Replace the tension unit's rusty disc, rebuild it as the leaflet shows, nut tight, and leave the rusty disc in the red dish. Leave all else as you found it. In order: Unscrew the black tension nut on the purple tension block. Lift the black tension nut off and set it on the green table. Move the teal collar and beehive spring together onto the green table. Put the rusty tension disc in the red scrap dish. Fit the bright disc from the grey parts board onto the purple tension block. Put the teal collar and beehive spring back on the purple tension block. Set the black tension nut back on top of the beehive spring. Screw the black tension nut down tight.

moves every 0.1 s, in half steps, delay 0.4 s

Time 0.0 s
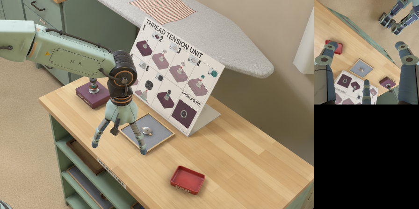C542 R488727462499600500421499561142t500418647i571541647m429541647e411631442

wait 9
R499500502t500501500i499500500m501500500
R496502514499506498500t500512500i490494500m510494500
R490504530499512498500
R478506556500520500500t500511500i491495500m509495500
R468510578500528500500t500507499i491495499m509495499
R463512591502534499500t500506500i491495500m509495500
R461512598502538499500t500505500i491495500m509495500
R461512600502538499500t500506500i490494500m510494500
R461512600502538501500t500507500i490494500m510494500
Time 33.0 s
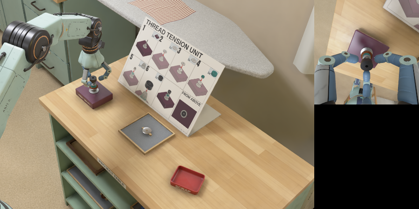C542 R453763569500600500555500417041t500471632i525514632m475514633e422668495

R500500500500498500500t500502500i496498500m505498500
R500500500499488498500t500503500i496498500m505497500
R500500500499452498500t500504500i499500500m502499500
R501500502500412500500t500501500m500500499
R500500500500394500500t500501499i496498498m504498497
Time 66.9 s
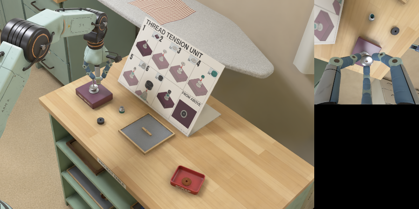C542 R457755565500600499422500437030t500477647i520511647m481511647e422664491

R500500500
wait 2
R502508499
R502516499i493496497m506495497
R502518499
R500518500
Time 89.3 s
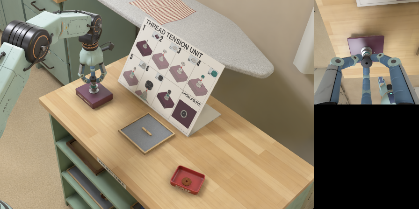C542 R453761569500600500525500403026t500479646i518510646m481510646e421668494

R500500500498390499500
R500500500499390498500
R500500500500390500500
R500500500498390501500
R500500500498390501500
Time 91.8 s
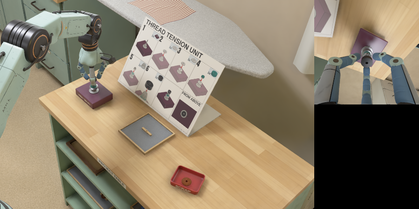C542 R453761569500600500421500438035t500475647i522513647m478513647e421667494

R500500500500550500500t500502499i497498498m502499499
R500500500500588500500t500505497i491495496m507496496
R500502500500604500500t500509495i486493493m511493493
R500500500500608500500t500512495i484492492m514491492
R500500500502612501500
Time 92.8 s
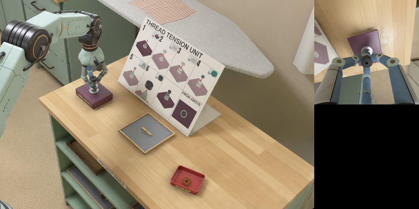C542 R453761569500600500400500506021t500481646i517509647m484509646e421667494

R500500500500608500500
R500500500502612499500
R500500500502610499500
R500500500502610501500
R501500502501612502500
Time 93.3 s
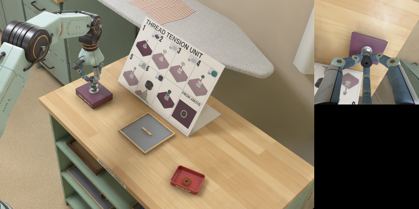C542 R453761569500600500464500593021t500481647i516509647m484509646e421668494

R500500500500608500500
R500500500502612499500
R500500500502610499500
R500500500501610502500
R500500500501612502500
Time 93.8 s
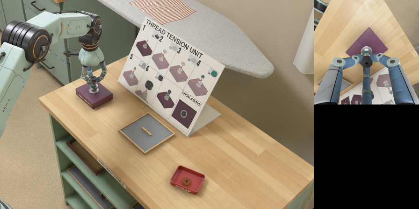C542 R453761569500600499562501578021t500481647i516509647m484509646e421668494

R500500500502610499500
R500500500502608499500i485494493
R500500500500608500500
R500500500500610500500
R500500500502608499500
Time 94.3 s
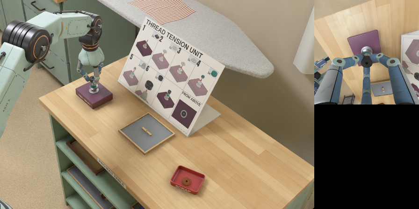C542 R453761569499600500599501485021t500481646i516509647m484509646e421668494

R500500500502610499500
R500500500500610500500
R500500500500604500500
R498500501500564500500
R498500501500522500500
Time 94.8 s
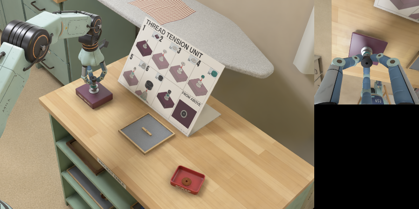C542 R453761569500600500538500408021t500481646i516509647m484509646e421667494

Rt500509496i487495494m512493494
Ri486494494
Rt500507497i490496496m509494496
R500500500500498500500t500502499i496498499m503498499
R500498500500488500500t500499500i501500500m499500500
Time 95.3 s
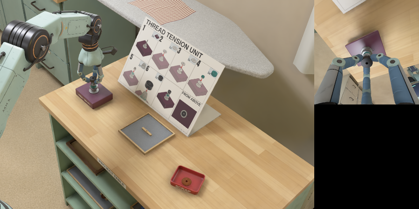C542 R453761569500600500479500402021t500481646i517510647m484509646e421668494

R500500500500450500500t500497500i503501500m497502500
R500500500500412500500t500495500i504502500m496503500
R500500500500394500500t500491500i508505499m492505500
R500500500498390501500t500493500i506504499m494504500
R500500500498390499500m496502500
R500500500500390500500t500499500i501501500
R500500500500390500500
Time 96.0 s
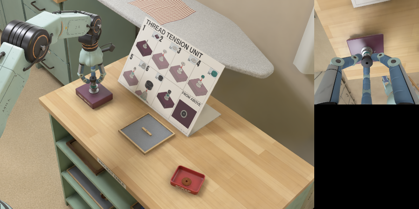C542 R453761569500600500515500401027t500478647i519511647m481511647e421667494

R500500500500390500500
R500500500500390500500
R500500500498390499500
R500500500498390499500
R500500500500392500500
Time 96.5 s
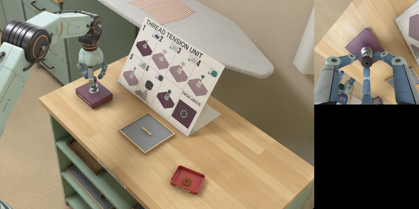C542 R453761569500600500593500463041t500471647i525515647m476514647e421668494

R500500500500392500500
R500500500498390501500
R500500500498390501500
R500500500500390500500
R500500500499388498500
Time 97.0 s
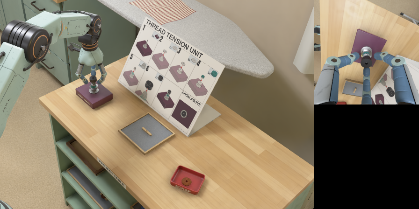C542 R453761569500600500584500554041t500471647i525515647m476514647e421667494

R500500500499390498500
R500500500498392501500
R500500500498390501500
R500500500499390498500
R500500500499388498500
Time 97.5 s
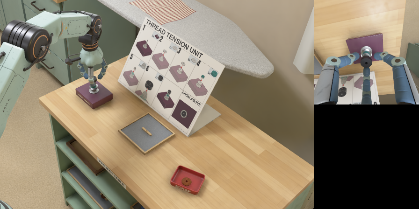C542 R453761569500600500485500599041t500471647i525515647m476514647e421667494

R500500500500388500500
R500500500500392500500
R500500500499392498500
R500500500498388499500t500505500i496497500m505497500
R500500500498390501500
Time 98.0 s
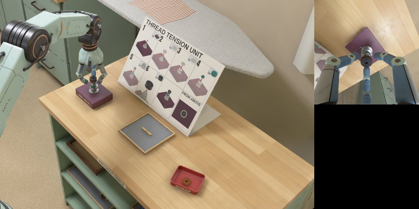C542 R453761569500600500407500537041t500471647i525515647m476514647e421667494

R500500500500396500500t500505500i496497500
R500500500500438500500t500505500i496497500m505497500
Rt500505500i496498500m505497500
R500500500500502500500t500505500i495498500m505497500
R500500500500514500500t500505500i495498500m505497500
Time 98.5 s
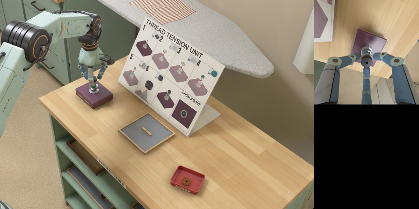C542 R453761569500600500421500439035t500475647i522513647m478512647e421668494

R500500500500550500500t500501499i499499499m502499499
R500500500500588500500t500505497i494496497m507496496
R500502500502606499500t500509495i489494494m512493493
R500500500502610499500t500512495i486493493m515491492
R499498498501610502500i486493493m514492493
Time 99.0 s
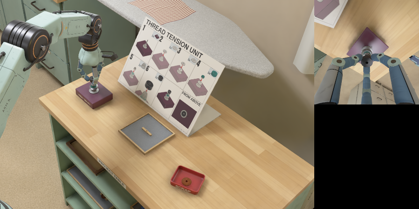C542 R453761569500600500437500422024t500480647i518510647m483510648e421668494

R499500498501610502500
R499500498500610500500
R499498498500610500500
R498500501501610502500
R498500501501610502500
